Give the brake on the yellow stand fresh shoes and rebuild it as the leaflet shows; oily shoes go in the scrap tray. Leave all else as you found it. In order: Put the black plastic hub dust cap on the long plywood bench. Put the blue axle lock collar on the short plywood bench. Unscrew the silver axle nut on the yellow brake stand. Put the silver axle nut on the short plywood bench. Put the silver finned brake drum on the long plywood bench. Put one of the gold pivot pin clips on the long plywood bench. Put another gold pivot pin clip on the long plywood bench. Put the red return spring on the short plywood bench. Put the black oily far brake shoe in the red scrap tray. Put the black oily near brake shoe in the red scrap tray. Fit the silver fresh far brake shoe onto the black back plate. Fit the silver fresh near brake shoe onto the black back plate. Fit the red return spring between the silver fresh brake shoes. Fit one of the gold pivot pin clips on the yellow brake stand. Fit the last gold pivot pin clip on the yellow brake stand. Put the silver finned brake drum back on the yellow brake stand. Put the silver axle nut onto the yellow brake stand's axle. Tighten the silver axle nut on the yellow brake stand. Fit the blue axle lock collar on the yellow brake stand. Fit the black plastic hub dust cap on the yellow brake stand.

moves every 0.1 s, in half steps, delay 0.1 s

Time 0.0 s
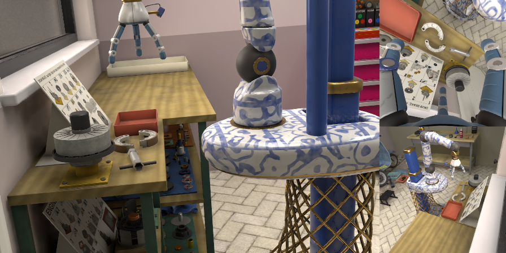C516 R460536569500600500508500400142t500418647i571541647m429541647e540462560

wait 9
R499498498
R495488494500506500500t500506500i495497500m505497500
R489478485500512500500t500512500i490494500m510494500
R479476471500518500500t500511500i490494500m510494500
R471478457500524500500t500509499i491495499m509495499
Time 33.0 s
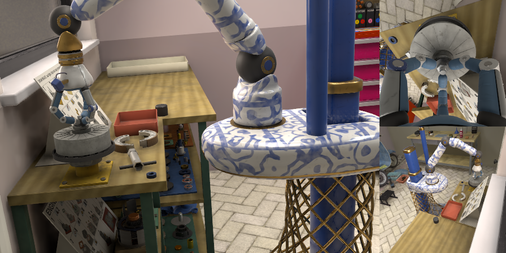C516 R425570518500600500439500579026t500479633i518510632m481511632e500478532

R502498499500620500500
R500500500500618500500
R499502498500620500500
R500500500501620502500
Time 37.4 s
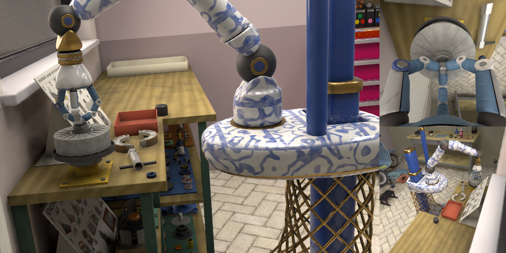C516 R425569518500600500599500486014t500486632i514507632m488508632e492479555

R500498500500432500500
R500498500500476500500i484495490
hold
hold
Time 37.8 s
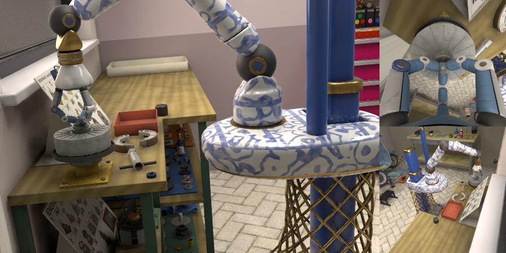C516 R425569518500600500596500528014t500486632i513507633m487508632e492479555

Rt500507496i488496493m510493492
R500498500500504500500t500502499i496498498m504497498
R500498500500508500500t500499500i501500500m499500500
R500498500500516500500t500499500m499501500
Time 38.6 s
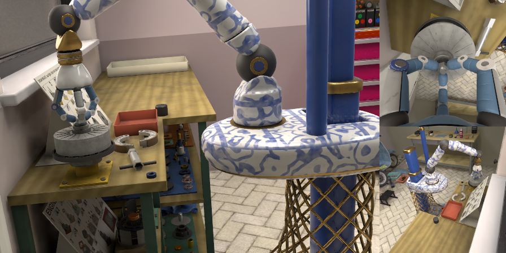C516 R425569518500600500594500465021t500482632i517509633m484510632e493478552

R500500500500620500500m498501500
R500500500500620500500i501501500
R501500502500620500500t500500501
R501498502500622500500
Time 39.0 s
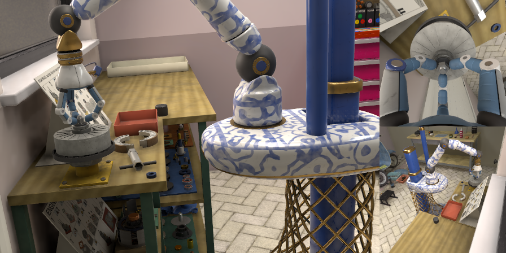C516 R425569518500600499531499405026t500479632i519511632m483510632e495477548

R500498500500620500500
R500500500500620500500
R500500500500620500500
R500500500500622500500
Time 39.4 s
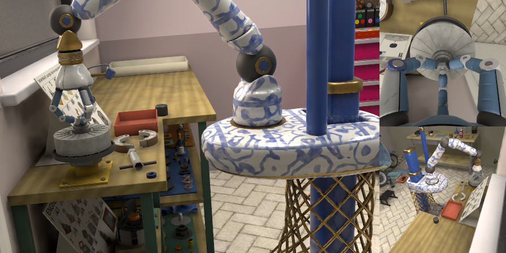C516 R425570518500600499445500416026t500479632i519511632m483510632e497477543

R500500500500620500500
R500500500500620500500
R500498500500622500500
R500498500500620500500
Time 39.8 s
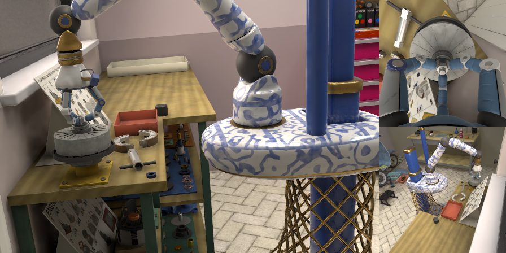C516 R425569518500600499400500492026t500479632i519511632m483510632e498477539

R501500502501618502500
R502500499501618502500
R502500499500618500500e508506470
R500500500500620500500
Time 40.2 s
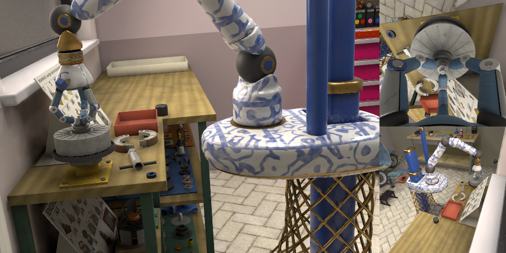C516 R426570518500600500431500572026t500479632i519511632m483510632e500478534

R500500500500620500500
R500500500500620500500
R500500500501620502500
R500500500501618502500
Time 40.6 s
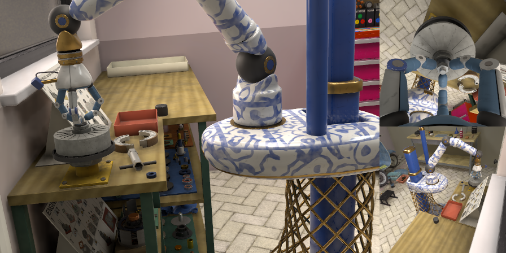C516 R425570518500600500513500599026t500479632i519511632m483510632e501479528

R500500500501620502500
R500500500500620500500
R502500499500620500500
R502498499501610502500
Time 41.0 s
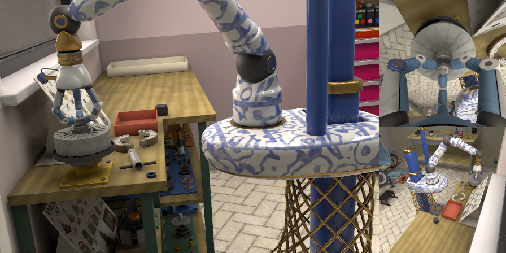C516 R425570518500600500586500552026t500479632i519511632m483510632e502481522

R500500500501570502500
R500500500500526500500
hold
hold
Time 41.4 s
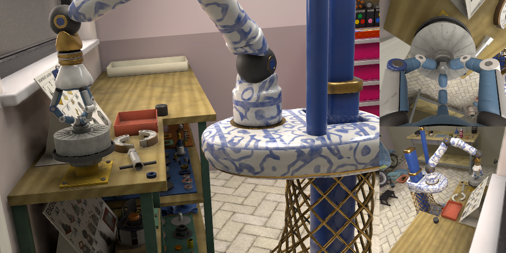C516 R426570518500600500598500522026t500479632i519511632m483510632e503482520

R500500500500496500500t500503500i498499500m502499500
R500500500500494500500t500505500i496498500m504497500
R500500500500494500500
R500498500500484500500t500504500i496497500m504497500
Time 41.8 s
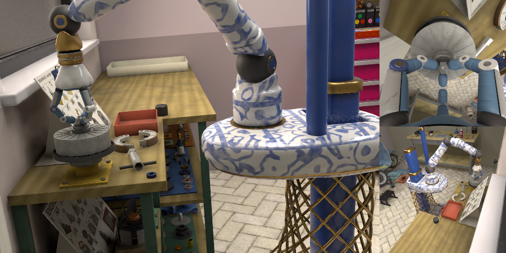C516 R426570518500600500597500525019t500483632i516510632m485508632e503482520

R498498501500444500500t500501500i496497500m504498500
R500500500500404500500t500498500i501500500m504498500
R501500502500384500500t500502499i497498498m503499498
R498500501500380500500t500506496i492495494m508496494
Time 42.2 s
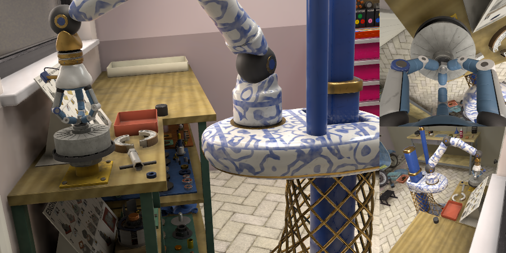C516 R426570518500600500565500576017t500483633i515509633m487507633e502480525

R498500501499380498500t500511494i486491490m513493490
R498498501499380498500t500510494i486491490m514493489
R498498501500380500500t500509494i487492490m514492489
R498498501500380500500
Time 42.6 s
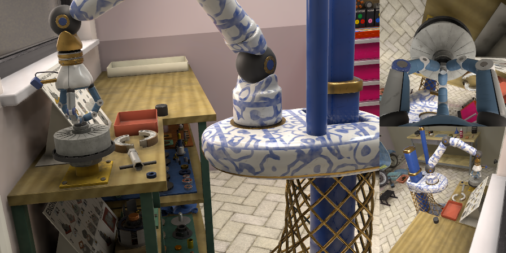C516 R426570518500600500481500598014t500485632i514507632m488508632e501478531

R500498500500380500500i487494490
R499498498499380498500
R499498498499380498500
R499498498500378500500e495498516
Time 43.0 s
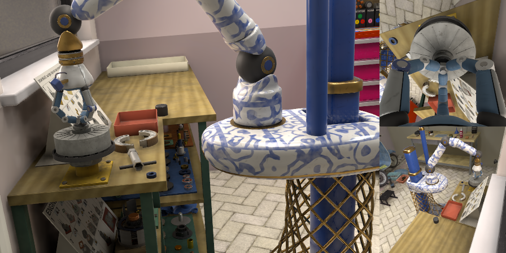C516 R426570518500600500411500546014t500485632i514507632m488507632e499477536

R499498498500380500500
R499498498500380500500i486495491m513491489
R499498498499380498500
R499498498502380499500
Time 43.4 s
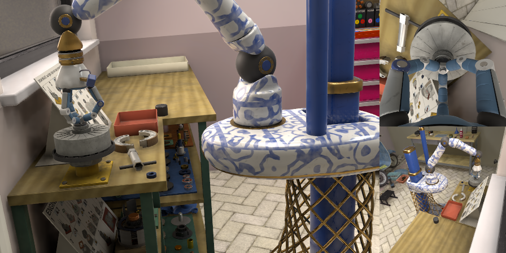C516 R425569518500600500408500460014t500485632i514508632m488507632e498477540

R500498500502380499500
R502498499500380500500
R502498499499382498500
R502498499499380498500
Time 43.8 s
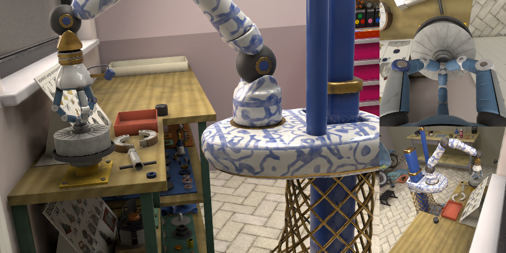C516 R425569518500600500473500404014t500485632i514508632m488507632e496477545

R502498499502378499500
R502498499500380500500i486496491
R500498500500380500500
R500498500500378500500
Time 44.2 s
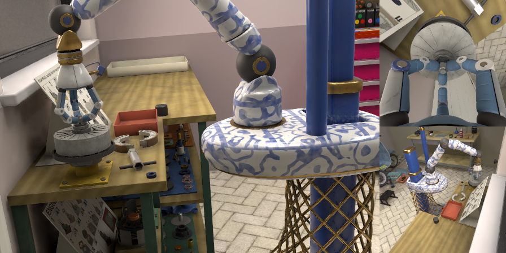C516 R425569518500600500560500420014t500485632i514508632m488507632e495478550

R500498500502380499500
R500498500500382500500
R500498500499380498500
R500498500500388500500e493504515
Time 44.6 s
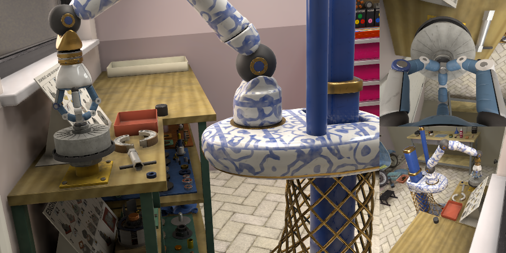C516 R425569518500600500600500497014t500485632i513508632m488507632e492479555

R500498500500430500500
hold
hold
Ri485496491m513490489
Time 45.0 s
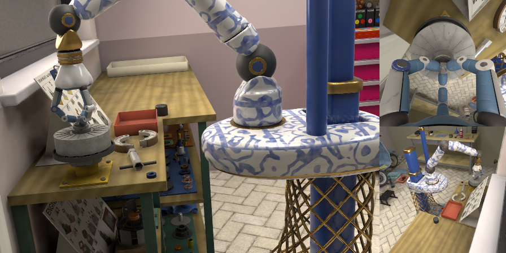C516 R425569518500600500596500527014t500485632i513508632m488507632e492479556

Rt500506496i489497493m510492492
R500498500500502500500t500502499i496499498m504497498
R500498500500504500500t500499500i501500500m499500500
R500498500500506500500m499501500
R500498500500516500500t500498500i501501500m498501500
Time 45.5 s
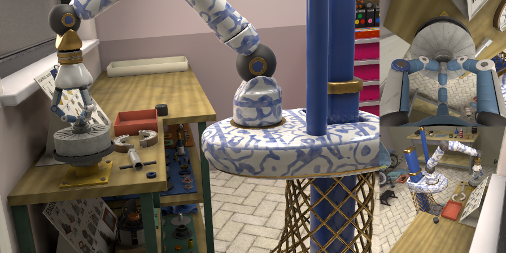C516 R425569518500600500597500525017t500484632i515509633m486508633e492479555

R500500500500556500500t500497499i502501499m498501499
R500500500500596500500t500496499i503502499m497502499
R500500500500616500500t500497500
R500498500501620502500
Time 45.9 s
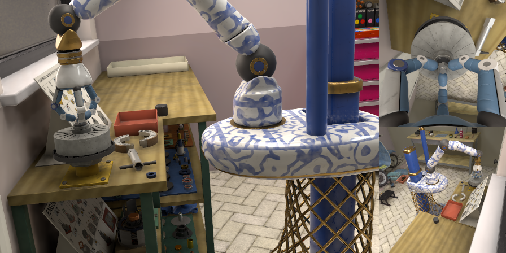C516 R425569518500600500594500465023t500480631i517510632m484510632e493478552

R501498502501620502500m498501501
R501500502500620500500i500500501
R500500500500620500500
R500500500500620500500
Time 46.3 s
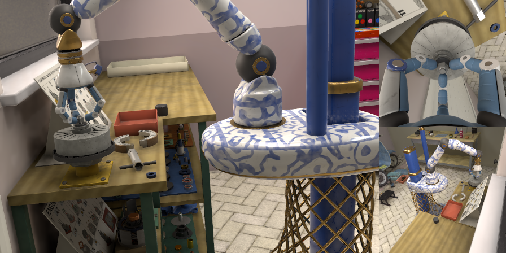C516 R425569518500600500531500405026t500480632i518511632m482511633e495477548

R500500500500618500500t500499501
R500500500500618500500
R500500500501620502500
R501498502501620502500
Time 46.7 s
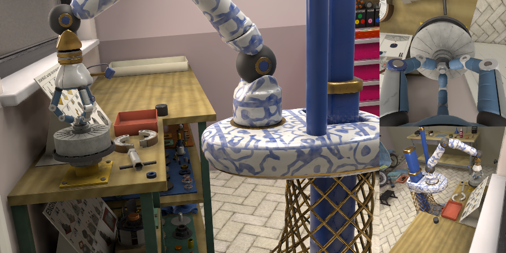C516 R425569518500600500445500416026t500479633i518511633m482511633e497477543

R501498502500620500500
R500500500500620500500
R500500500500622500500
R500500500501620502500
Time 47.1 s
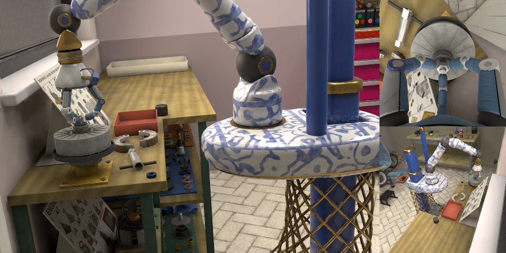C516 R425569518500600500400500491026t500479633i518511633m482511633e498477539

R500500500501620502500
R502500499498620501500e509502471
R500500500498620501500
R500500500501620502500
